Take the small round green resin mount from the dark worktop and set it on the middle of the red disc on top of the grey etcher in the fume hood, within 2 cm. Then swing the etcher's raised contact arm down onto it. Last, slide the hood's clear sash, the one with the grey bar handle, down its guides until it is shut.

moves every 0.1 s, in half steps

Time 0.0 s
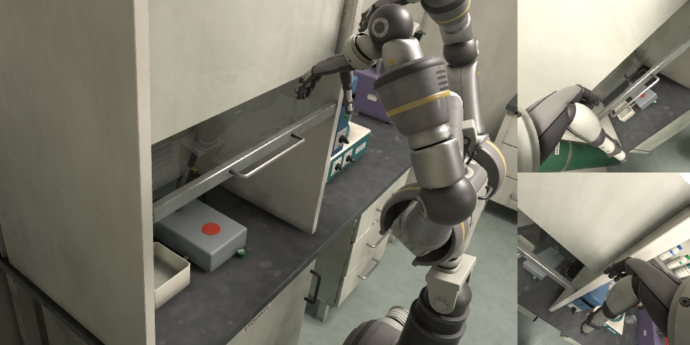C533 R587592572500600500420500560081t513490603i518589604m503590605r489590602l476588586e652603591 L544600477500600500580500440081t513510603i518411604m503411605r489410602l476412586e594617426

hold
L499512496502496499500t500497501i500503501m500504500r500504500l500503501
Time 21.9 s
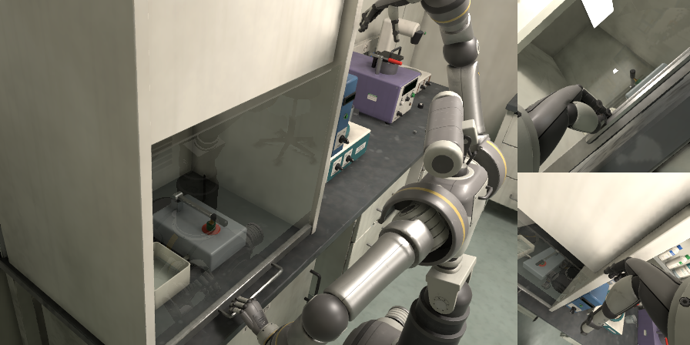C533 R588592572500600500420500560081t513490603i518589604m503590605r489590602l476588586e652603591 L512767492436546562531589466000t512453598i521460605m503454605r489458603l477456592e554697425

L499490498t498509503i500497501m500497500r500493501l499493501
L503472497t498527506i500481503m500487501r500484501l498484502
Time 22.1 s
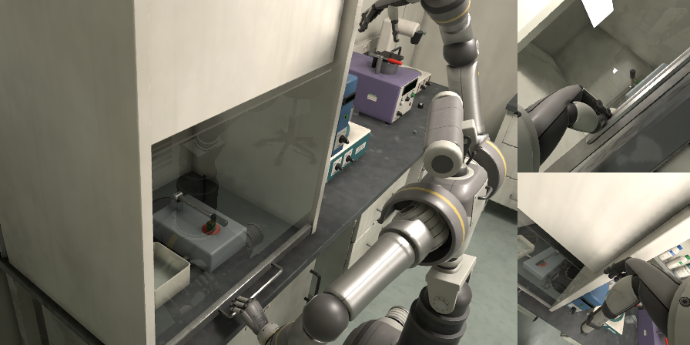C533 R587592572500600500420500560081t513490603i518589604m503590605r489590602l476588586e652603591 L512766492437547562531588465000t512455599i522459605m503454605r489457603l476455592e554696425

L513448489t498538505i500470502m500477501r499475500l500476501
L527436480t499533503i499473500m501482500r501481499
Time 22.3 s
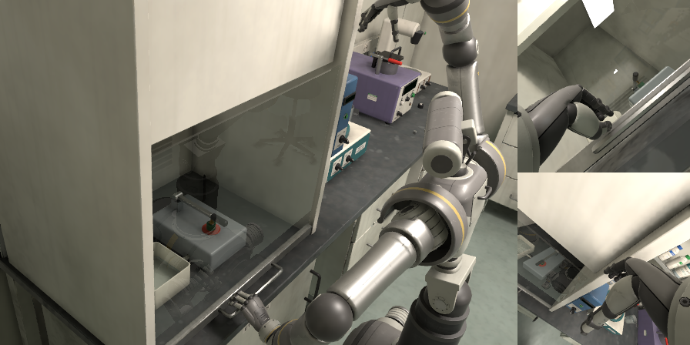C533 R587592572500600500420500560081t513490603i518589604m503590605r489590602l476588586e652603591 L514761491436547562531588466018t510475604i521446608m503443606r489443604l475441594e556692422

L537438472t500519500i500482498m501487499l501489499
L540450469t501507499i498492497r501493499l501494498
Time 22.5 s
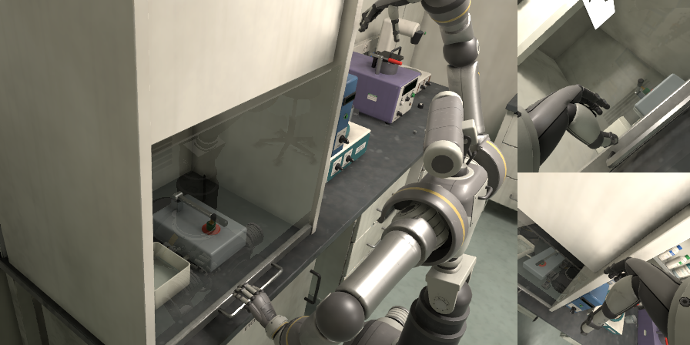C533 R588592572500600500420500560081t513490603i518589604m503590605r489590602l476588586e652603591 L518754488436546562531589466046t510491604i521432607m503433605r490433603l476431593e560686417

L535466473i498497498
L525480481t501500500
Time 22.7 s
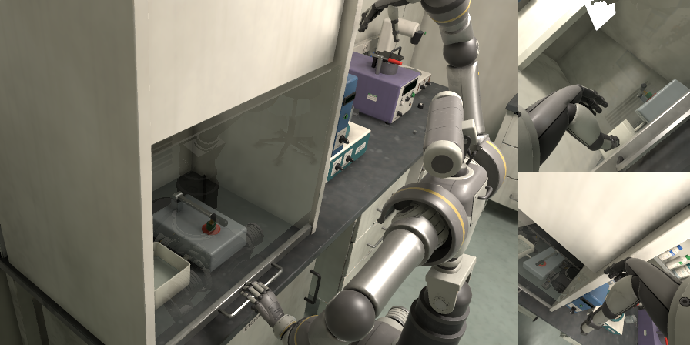C533 R588592572500600500420500560081t513490603i518589604m503590605r489590602l476588586e652603591 L522750485436547562531588465051t511493604i520428606m503430605r490430602l477429592e563681414

L512492492t501500500
L504498499i499500500
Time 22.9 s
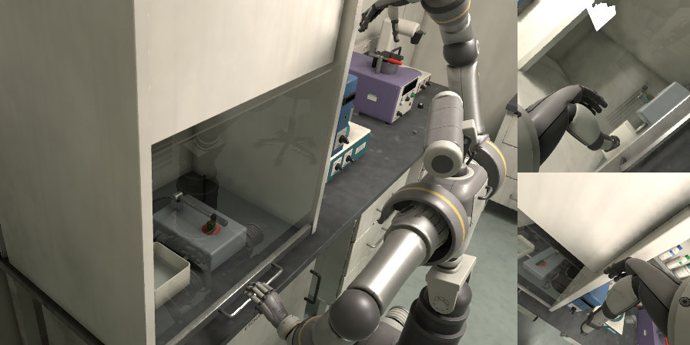C533 R588592572500600500420500560081t513490603i518589604m503590605r489590602l476588586e652603591 L523748484436546562531589465051t511493604i519429606m503430605r490429602l477428592e564680414

hold
Lt501499501i499501500
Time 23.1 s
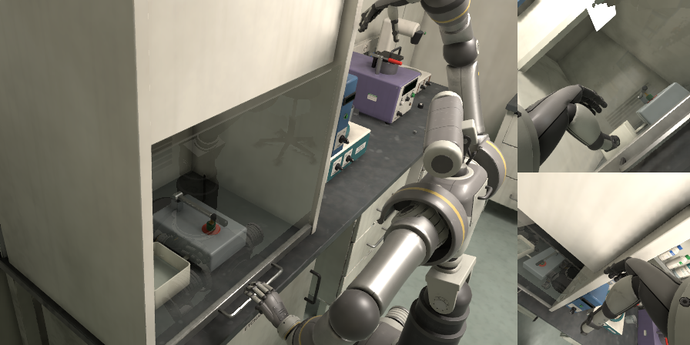C533 R587592572500600500420500560081t513490603i518589604m503590605r489590602l476588586e652603591 L523748484436546562531589466051t511493604i518429606m503430605r490429602l477428592e564680414

hold
hold
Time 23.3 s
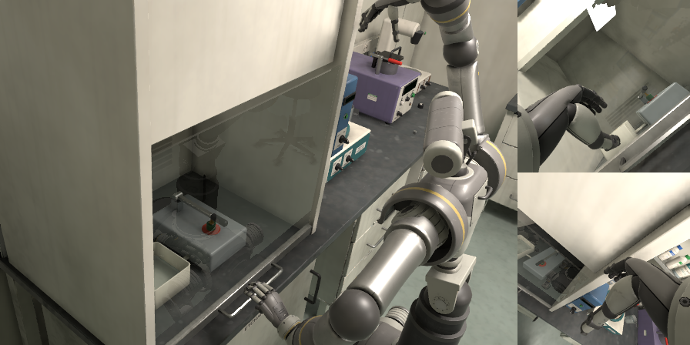C533 R588592572500600500420500560081t513490603i518589604m503590605r489590602l476588586e652603591 L523748484436546562531589466050t512492605i518429606m503430605r490429602l477428592e564680414

hold
hold
